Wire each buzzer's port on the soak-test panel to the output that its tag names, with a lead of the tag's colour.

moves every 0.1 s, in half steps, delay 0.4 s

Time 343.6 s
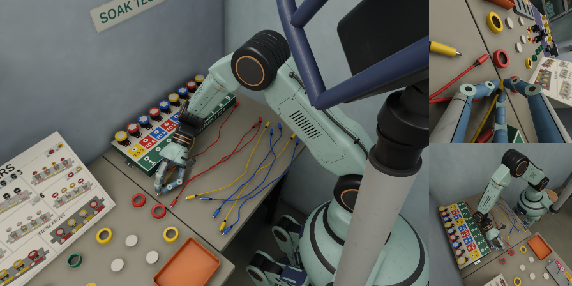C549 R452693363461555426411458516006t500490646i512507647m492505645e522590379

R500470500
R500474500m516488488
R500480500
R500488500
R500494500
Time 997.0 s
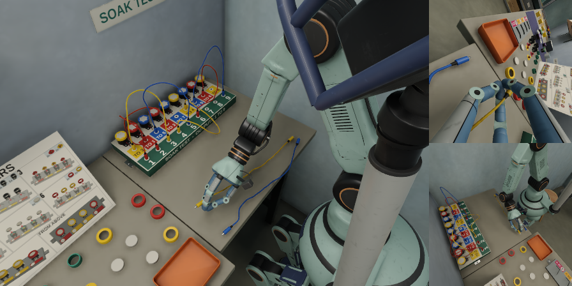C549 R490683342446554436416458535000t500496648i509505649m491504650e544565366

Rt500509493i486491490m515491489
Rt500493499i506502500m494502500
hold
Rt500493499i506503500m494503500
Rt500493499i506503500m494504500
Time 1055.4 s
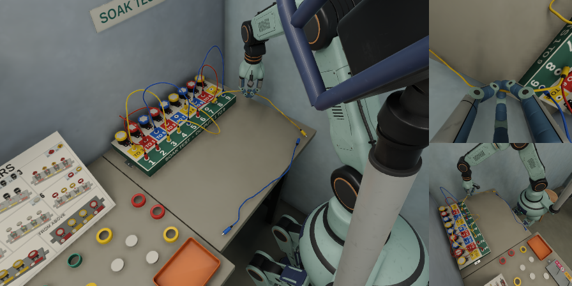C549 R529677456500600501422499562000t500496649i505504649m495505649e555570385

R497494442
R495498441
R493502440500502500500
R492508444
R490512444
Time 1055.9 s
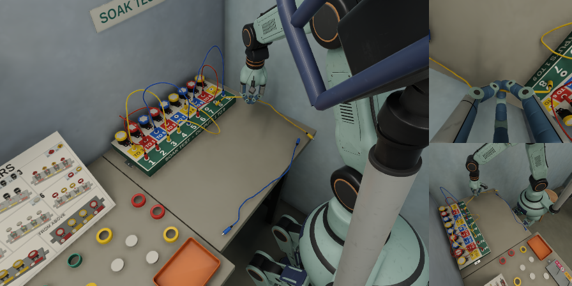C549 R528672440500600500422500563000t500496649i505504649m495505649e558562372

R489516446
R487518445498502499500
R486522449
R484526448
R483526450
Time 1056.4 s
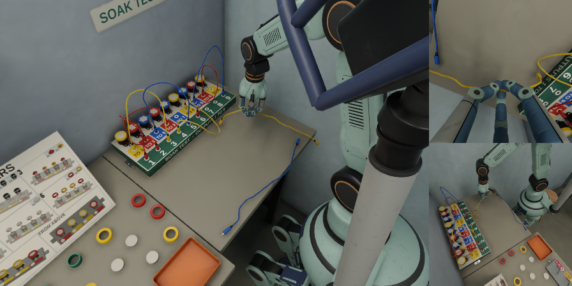C549 R526674425500600501423500564000t500496649i505504649m495505649e560558363

R483526452499502502500
R481526451
R480526449
R479524450
R479524450
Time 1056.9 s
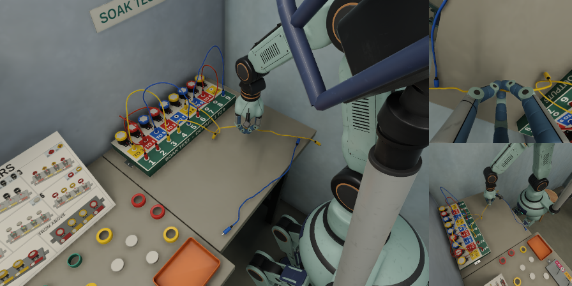C549 R522680410501600500423500564000t500496649i505504649m495505649e560557359

R476524452
R476522452497502501500
R474520453
R472522452500502500500
R475520455
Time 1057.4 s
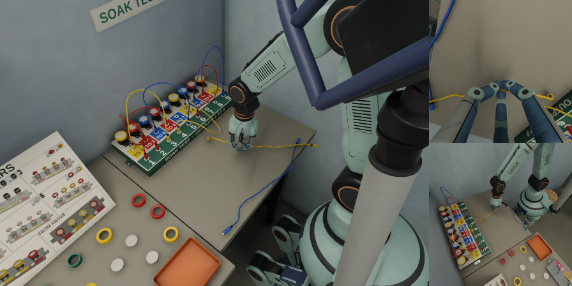C549 R517687396500600501424500565000t500496649i505504649m495505649e558557357

R479516463
R486512474
R491508484
hold
hold
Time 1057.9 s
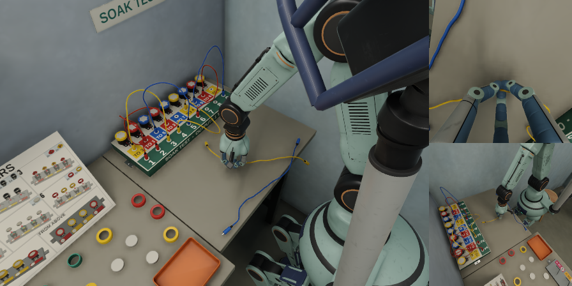C549 R510693384501600500425500566000t500496649i505504649m495505649e553559357

R500500500499502502500
hold
R500500500500500500500
hold
hold
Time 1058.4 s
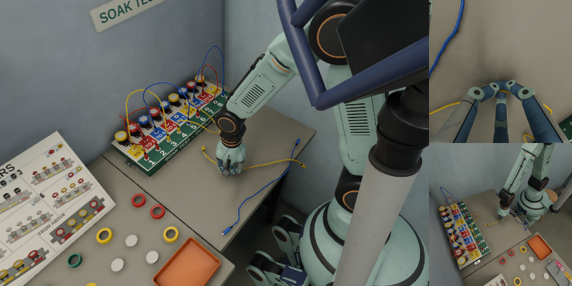C549 R508694380500600500425500566000t500496649i505504649m495505649e551559357

hold
hold
hold
hold
hold
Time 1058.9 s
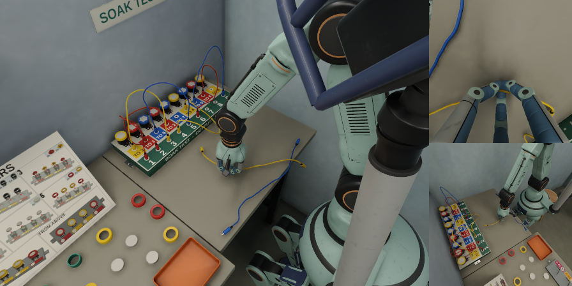C549 R508694380500600500425500566000t500496649i505504649m495505649e551559357

hold
hold
hold
hold
R496496499
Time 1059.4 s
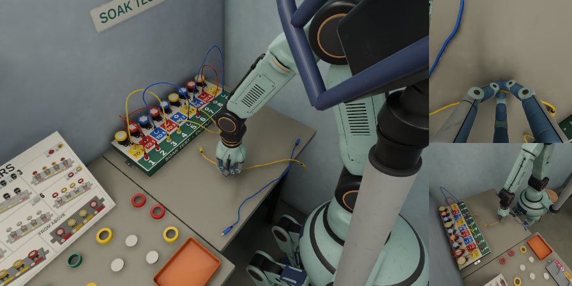C549 R508694380500600500425500566000t500496649i505504649m495505649e551559357

R492488497500502500500
R486478497
R480468495500502500500
R477464494500504500500
R477462494
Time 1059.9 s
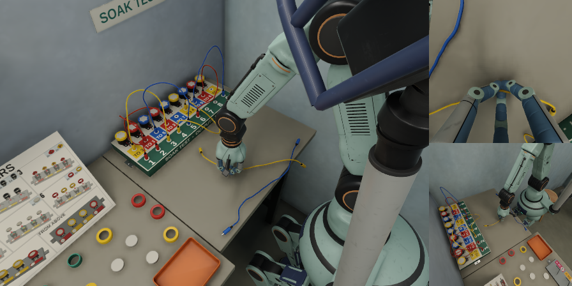C549 R507694379500600500425500566000t500496649i505504649m495505649e551559357

R477462494500504500500
R476462496
R476462496498504499500
R477462494
R477462494500502500500
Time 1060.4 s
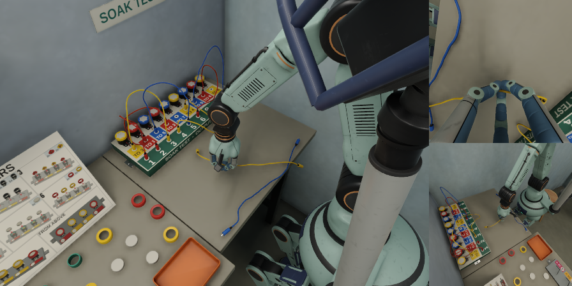C549 R502686378500600500427500568000t500496649i505504649m495505649e555557354

R475462493500504500500
R475462493
R476464496499502502500
R476462496499504502500
R477462494500504500500
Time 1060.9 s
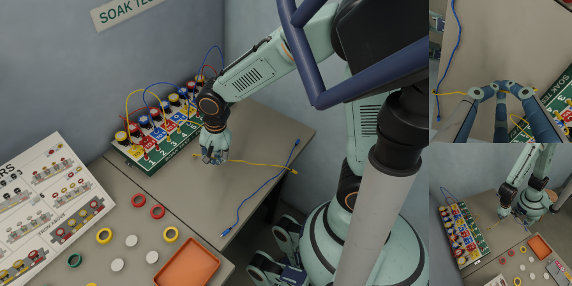C549 R496675377500600500429500571000t500496649i505504649m495505649e557556352

R477462494500504500500
R477462494
R476462496500502500500
R476462496500504500500
R477464494
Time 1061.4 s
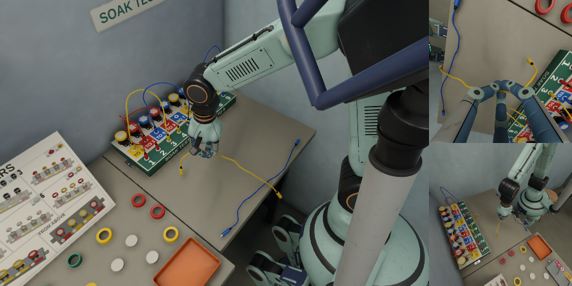C549 R489665375500600500432500573000t500496649i505504649m495505649e559555350

R479468495500502500500
R484476497500504500500
R490484499
R496492499
hold
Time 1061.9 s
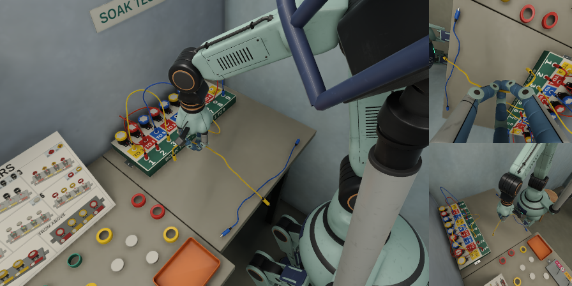C549 R482654374500600500434500575000t500496649i505504649m495505649e558555350

hold
hold
hold
hold
hold
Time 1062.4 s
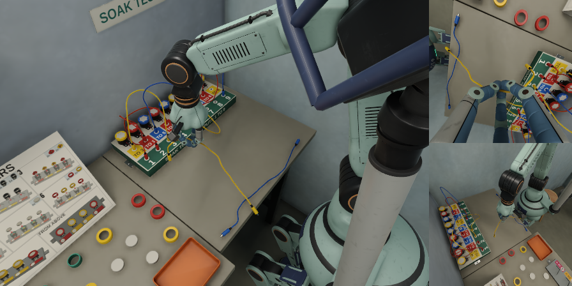C549 R480650373500600500435500576000t500496649i505504649m495505649e558555350

hold
hold
hold
hold
R499496502
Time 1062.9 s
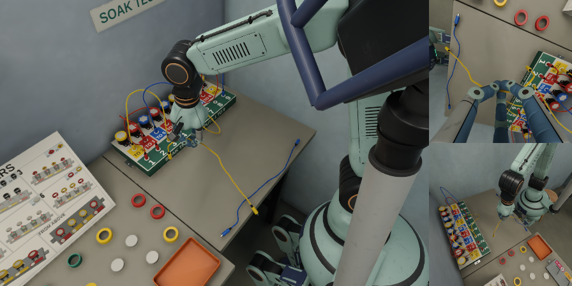C549 R480650373500600500435500576000t500496649i505504649m495505649e558555350

R501490504
R503480510500498500500
R506474515500492500500
R506464519500482500500
R507458523501472498500
